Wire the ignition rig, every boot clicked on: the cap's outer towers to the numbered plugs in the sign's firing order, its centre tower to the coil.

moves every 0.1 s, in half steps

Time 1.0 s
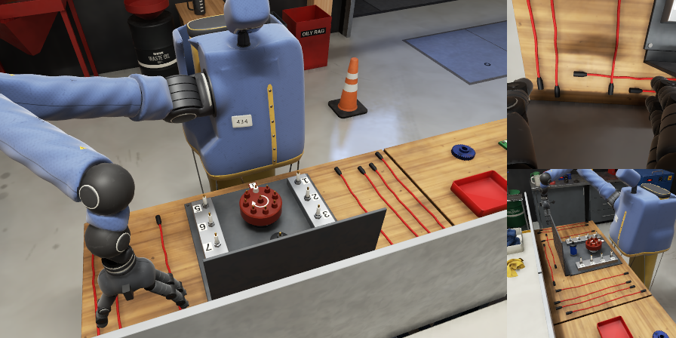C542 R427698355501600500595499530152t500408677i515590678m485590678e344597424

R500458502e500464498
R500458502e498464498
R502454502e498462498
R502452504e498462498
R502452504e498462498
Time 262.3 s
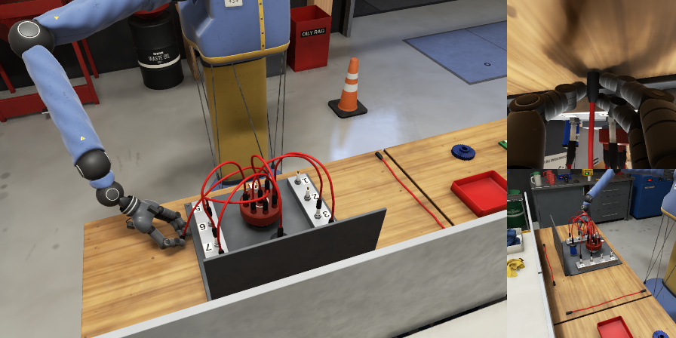C542 R428743438567574494510499600012t500482676i515519679m485515679e329610524

Ri500493499
hold
Ri500493500
Rt500514494i500489495m500490496
Rt500527487i500479490m500480491
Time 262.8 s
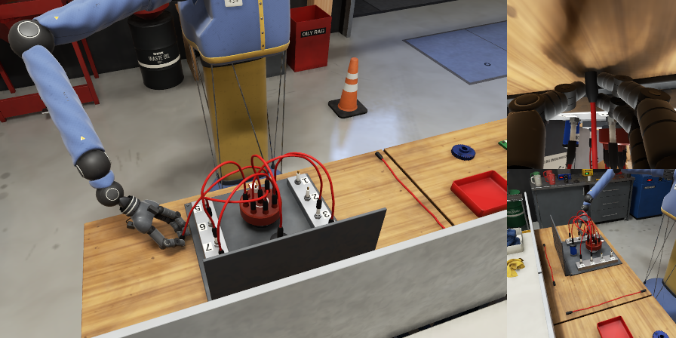C542 R428743438567574494510499600009t500483676i515515679m485513678e329610524

Rt500536479i500472485m500472486
Rt500532481
Ri500469486m500484492
Rt500528483
hold
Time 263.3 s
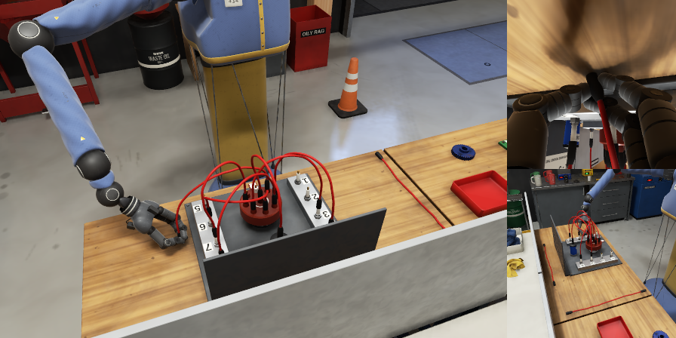C542 R428743438567574493510500600000t500490673i515517678m485499672e329610524

Ri500469485
hold
hold
R500496506
R498490506
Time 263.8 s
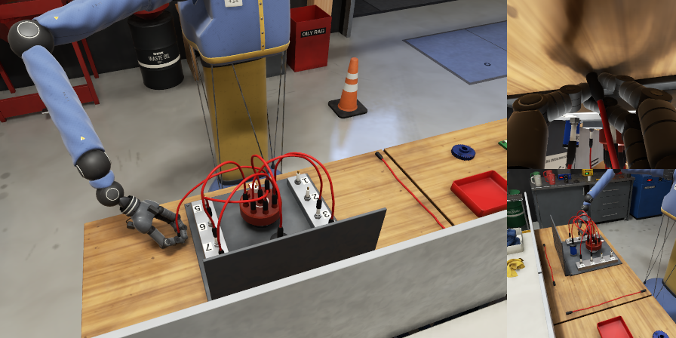C542 R428743438567574493510500600000t500490673i515517678m485499672e329610525

R496478508500504500500
R498466512500508498500t500524487i500472488m500490495
R503458524498508494500t500519490i500476490m500494497
R507452540498504494500
R518454557500494494500i500476490e475484527
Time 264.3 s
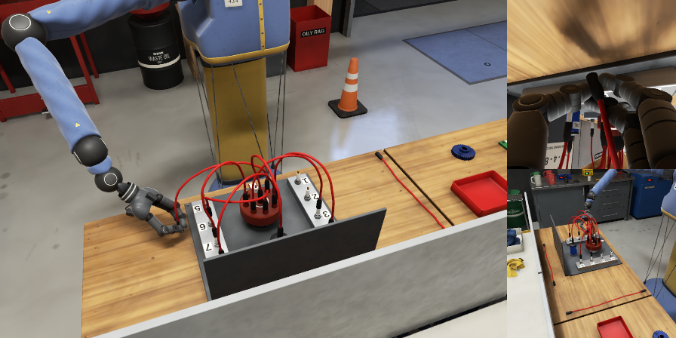C542 R428734443568572489515501599000t500490673i515518679m485500673e322607532

R528456571500484492500
R539454577500474488500t500522488i500473488m500490495
R541452579501472484500t500526485i500470486m500488493
R544450569501480482500t500528483i500468485m500486492
R542450557501492480500t500528483m500486492
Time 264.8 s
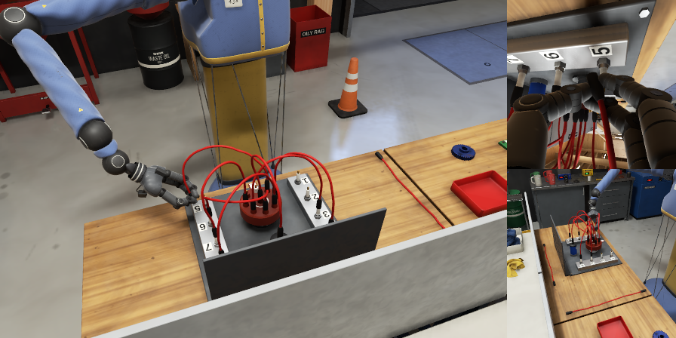C542 R439721464578563503496500600000t500491673i515518679m485500672e316604538

R535454539501504482500
R527462523501510484500
R518474511500512490500e488502514
R512486504500510498500t500526485i500469486m500487494e494500508
R506492502t500523487i500472487m500490495e498502502
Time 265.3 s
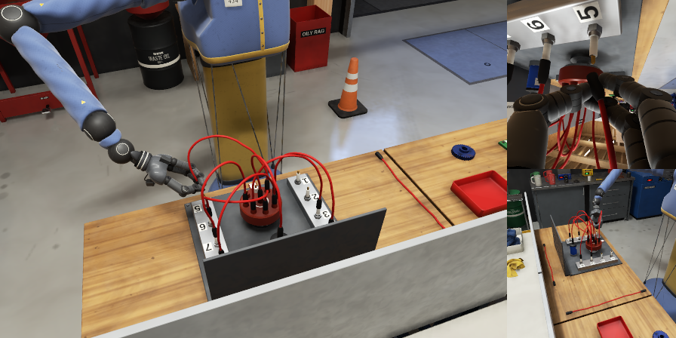C542 R445714468583556496504500600000t500491673i515518679m485500673e312605544

Rt500519491i500475490m500494497e500502500
Rm500493497
hold
hold
hold
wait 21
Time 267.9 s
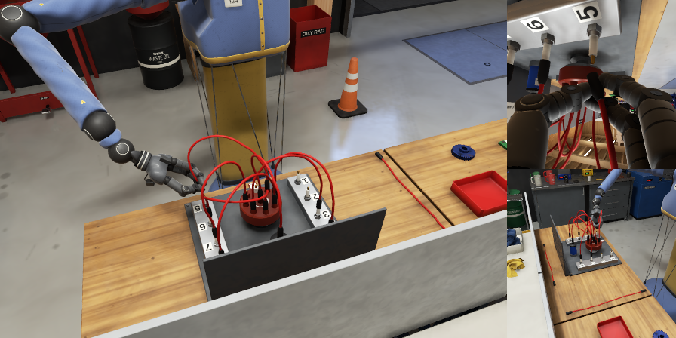C542 R445714468583556496504500600000t500491674i515518679m485501673e312605544

hold
hold
hold
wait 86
R504498500504500506500
R506498500511500516500
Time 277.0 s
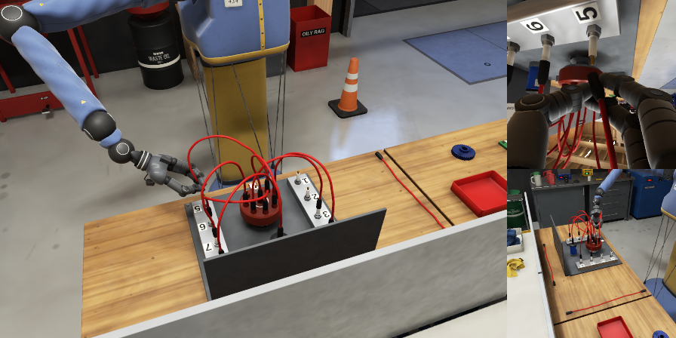C542 R445714468582557497505498600000t500491674i515519680m485500673e312605544

R510496496519500529500t500521488i500472488m500490495
R512498494527500539500
R516496493530498545500t500525486i500469486m500488494
R514496494530498545500t500528483i500467484m500485492e585450407
R510496494523500535500t500529482i500465483m500484491e578460425
